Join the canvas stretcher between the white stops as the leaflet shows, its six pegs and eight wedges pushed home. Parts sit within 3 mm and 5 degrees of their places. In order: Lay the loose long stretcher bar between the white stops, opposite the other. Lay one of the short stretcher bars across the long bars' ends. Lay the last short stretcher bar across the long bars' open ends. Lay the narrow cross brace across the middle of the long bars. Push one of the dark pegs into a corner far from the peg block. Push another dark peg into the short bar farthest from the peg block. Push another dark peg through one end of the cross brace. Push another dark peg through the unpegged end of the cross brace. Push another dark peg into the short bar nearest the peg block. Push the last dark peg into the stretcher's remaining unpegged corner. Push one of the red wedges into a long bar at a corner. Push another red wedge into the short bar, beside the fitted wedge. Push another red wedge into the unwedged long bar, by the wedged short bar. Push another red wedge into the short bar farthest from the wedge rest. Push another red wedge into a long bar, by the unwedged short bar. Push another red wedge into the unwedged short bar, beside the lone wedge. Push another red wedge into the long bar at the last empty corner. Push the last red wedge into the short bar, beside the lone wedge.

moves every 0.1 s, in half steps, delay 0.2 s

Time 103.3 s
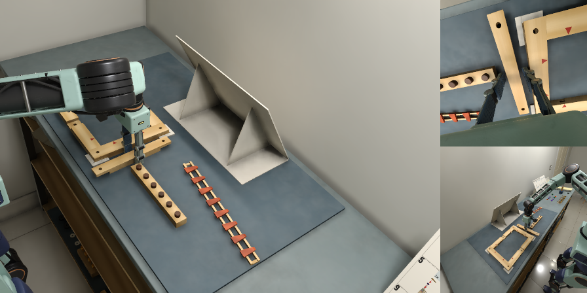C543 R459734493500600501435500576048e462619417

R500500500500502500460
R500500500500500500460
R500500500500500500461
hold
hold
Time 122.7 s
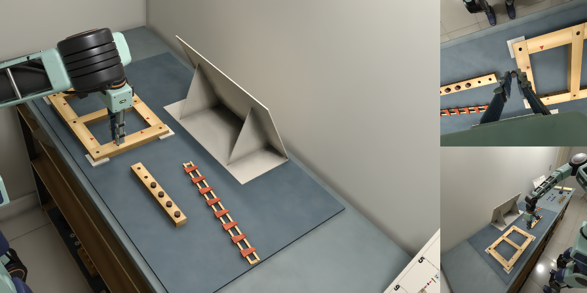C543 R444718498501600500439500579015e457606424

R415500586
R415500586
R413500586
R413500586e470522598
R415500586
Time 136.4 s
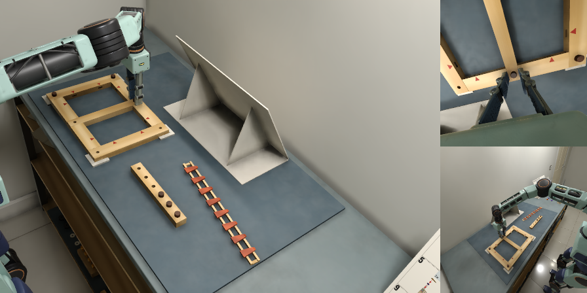C543 R452730556500600501439499579028e450631472

R518470442
R527482417
R531494398
R534500388
R534500388e526480401
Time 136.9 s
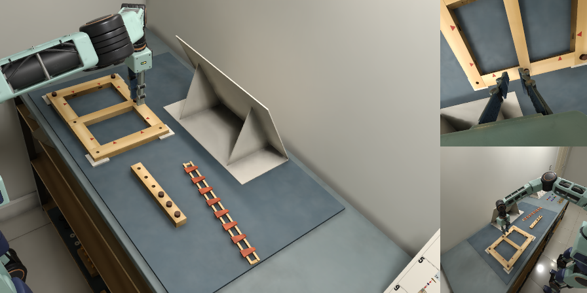C543 R455722545501600501439499579028e455623460

R534500390
R533502392
R532500390
R532500390
R534500390
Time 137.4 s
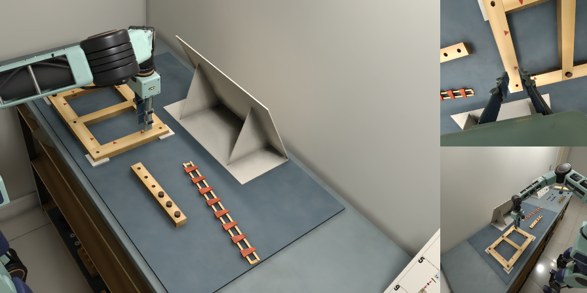C543 R465722514501600502439499579028e461616432

R535500392
R534500390e484492409
R532500390e480496412
R531500394
R529500398
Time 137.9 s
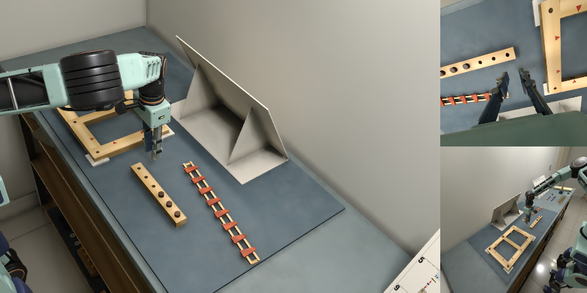C543 R475722484501600501439499579028e458611406

R525502415
R521506431
R515512454
R509516473
R503512490
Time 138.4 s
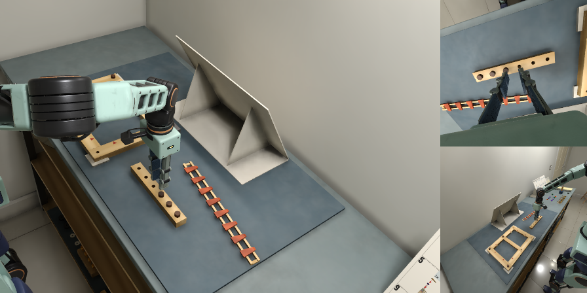C543 R483723457500600501439499579028e451610386

hold
hold
hold
R500510500
R502520500
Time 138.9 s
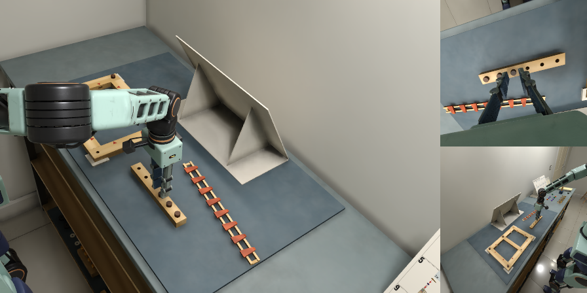C543 R484725455500600501439499579028e451610385

R502520502
R500514500
hold
R500502500
hold
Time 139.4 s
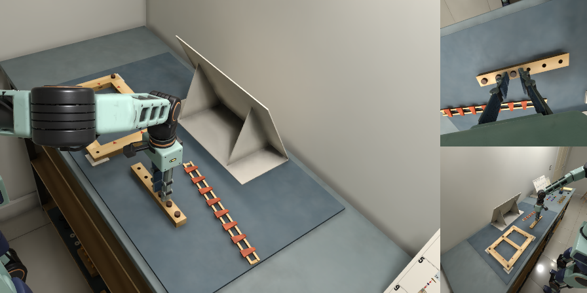C543 R484729455500600501439500579028e452612386

hold
R500500500500500500482
hold
hold
hold
hold
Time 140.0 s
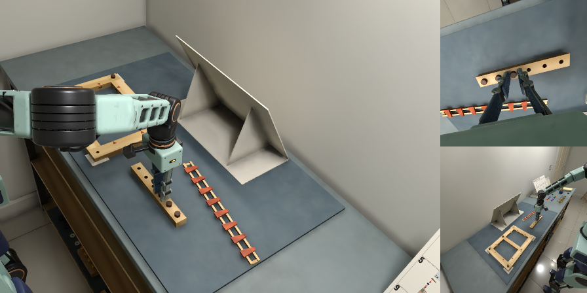C543 R484729455500600501439500579015e452613386

hold
R500500500500500500495
R500500500500500500504
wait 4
R500482500
R498464502e489484493
R489450509e488476497
R474448523e487466505
R453466545e497472525
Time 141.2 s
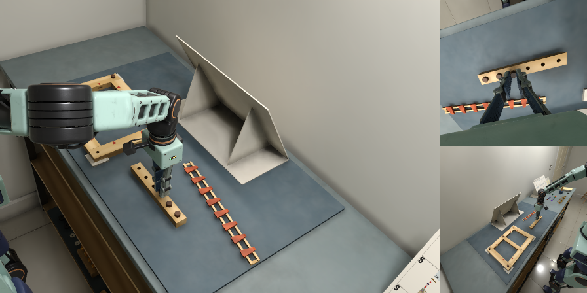C543 R483724455501600501439500579015e450609385

R431488566e509482543
R420498577e516486557
R416500579e517486563
R414500582e517492569
R412500582
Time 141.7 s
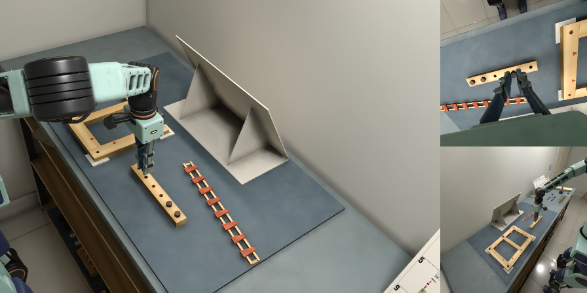C543 R469717469501600500439500579015e451604394

R414500580
R416500579
R416500581
R414500582e506508592
R414500582e502512592
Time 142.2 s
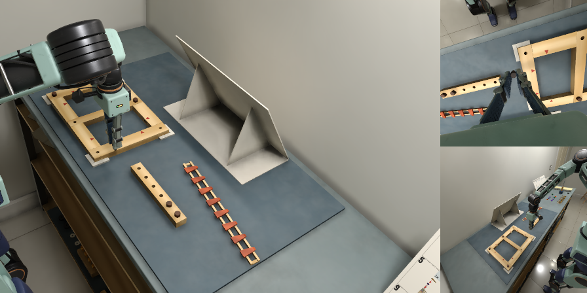C543 R443717493501600500439500579015e455601422

R416500579e494512595
R416500579
R420502575
R432510562
R451518546
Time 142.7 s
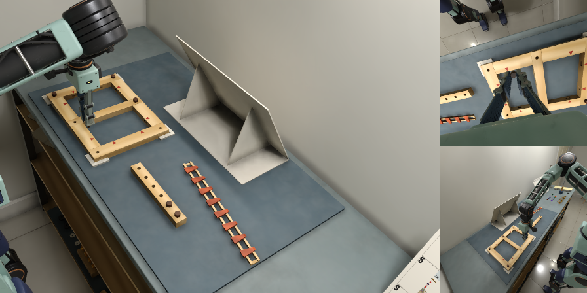C543 R419717515500600500439500579015e452604449

R473524527
R489526511
R498518502
hold
hold
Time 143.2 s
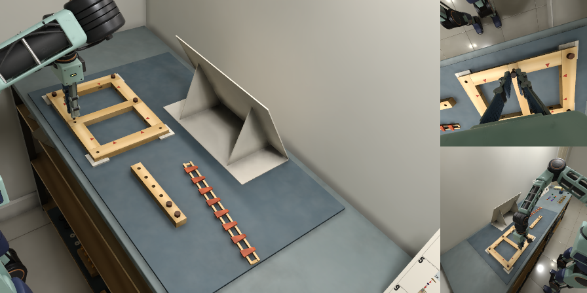C543 R409723523500600500439500579015e450608459

hold
R500500500
R500504500
R500508500
R500510500
R500512500
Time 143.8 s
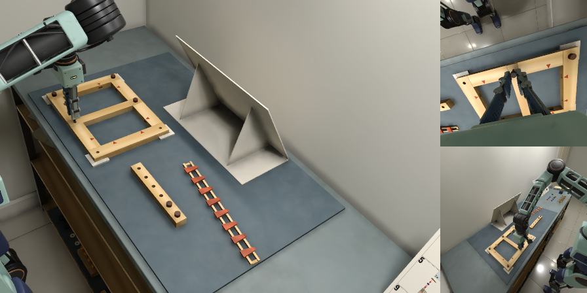C543 R409724523500600501439500579015e450609459

R500512500
R500512500
R500510500
R500510500
R500512500
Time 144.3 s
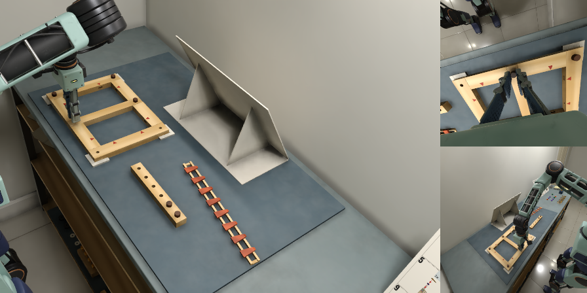C543 R409727524500600500439500579015e450611461

R500512500
R500508500
hold
R500500500
hold
hold
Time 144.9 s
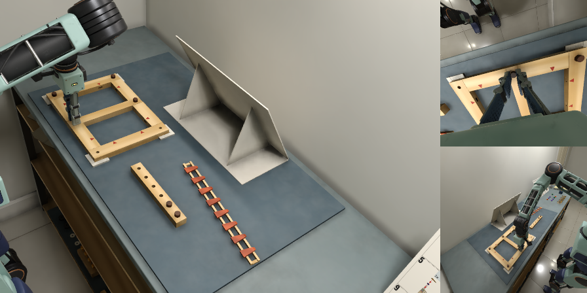C543 R409729523500600501439500579015e450612461

hold
hold
hold
R500500500500500500513
hold
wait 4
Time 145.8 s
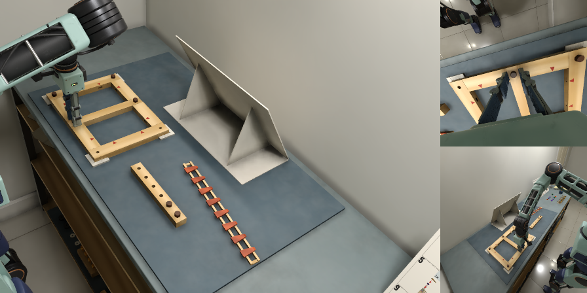C543 R409729523500600501439500579028e450612461

hold
R502482498
R507466493
R525464473
R547472455
R568486436
R580496423e524488403
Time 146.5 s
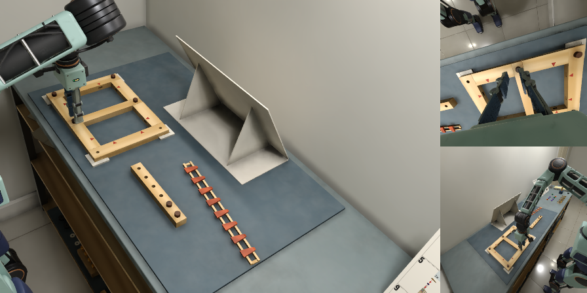C543 R413723520500600501439499579028e451607456

R586500416
R587500414
R586502416
R584502417e500498405
R586500418e496502408
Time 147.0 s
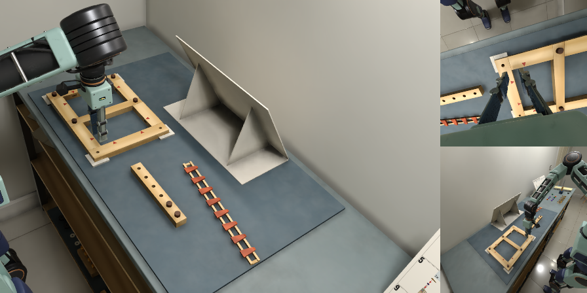C543 R438722496500600501439499579028e455602424

R586500418
R586500416
R584500417
R586500416
R586502416e485516433
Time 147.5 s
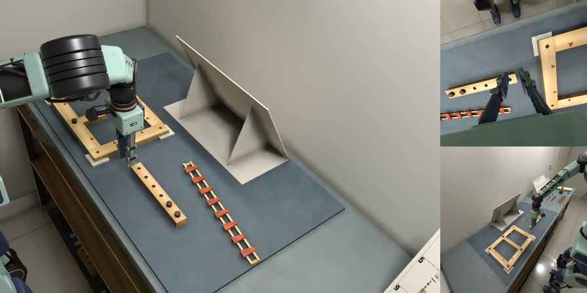C543 R462722473500600501439499579028e452602400

R582500421e488522441
R580500423
R569502432
R555506446
R537510466
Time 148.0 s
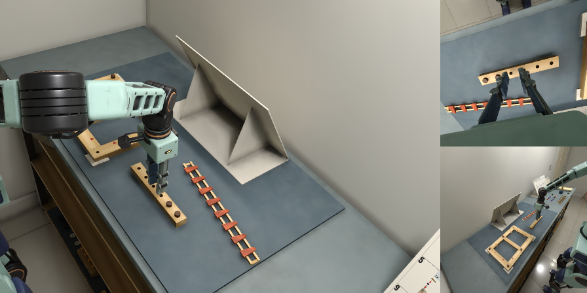C543 R483722454500600501439499579028e449606386

R520516482
R509512491
R504504498
hold
hold
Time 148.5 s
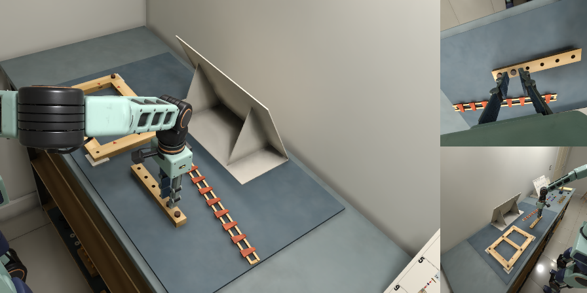C543 R490725447500600501439499579028e449610382

R500510500
R498520500
R498520502
R500514502
hold
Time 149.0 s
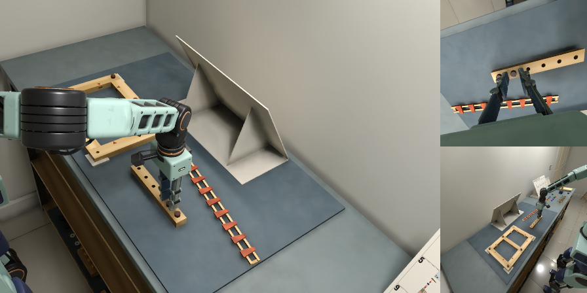C543 R490728447500600501439500579028e450611383

R500502500
hold
hold
R500500500498500500482
hold
hold
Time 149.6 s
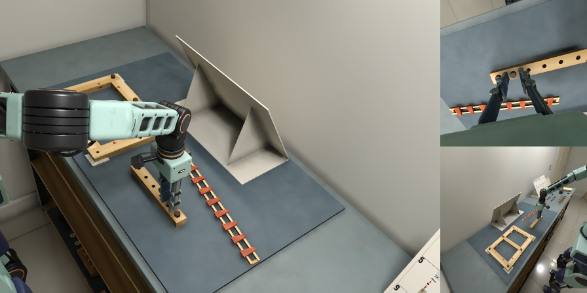C543 R490729447500600500439500579028e450612383

hold
hold
hold
R500500500500500500495
R500500500500500500504
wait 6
R500482500
R498462502
R496448517
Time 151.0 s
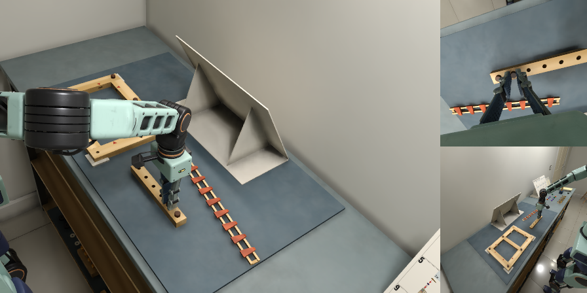C543 R490729447500600500439500579015e450612383

R494448537
R490468572
R485488602
R482500615
R481502621
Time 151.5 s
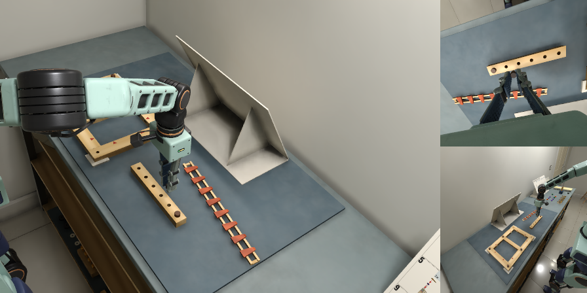C543 R488717456501600500439500579015e450606388

R481500621
R481500619e525522588
R479500619e520526588
R479500621
R480500617
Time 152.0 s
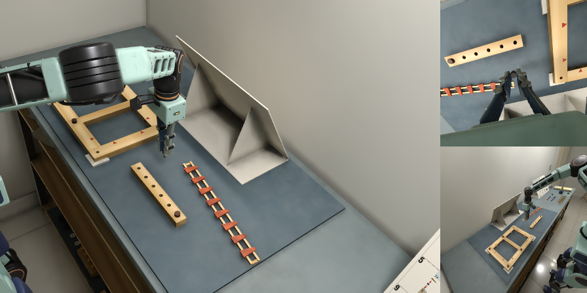C543 R482717488500600499439500579015e459610413

R482502611
R484510594
R488518574
R493526543
R498528518
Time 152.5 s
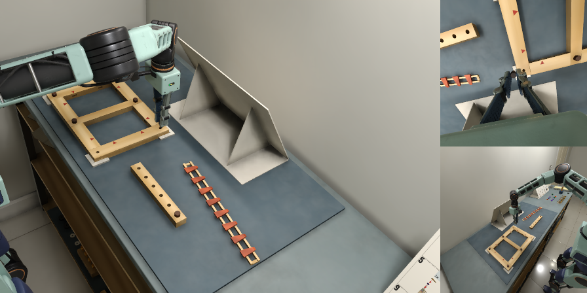C543 R477718519500600499439501579015e460617439

R500518504
hold
hold
R500500498
R500504498
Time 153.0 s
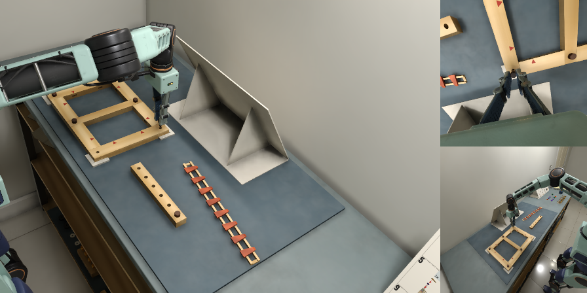C543 R476723525500600500439500579015e460621445

R500508500
R500510500
R500510500
R500510500
R500512500
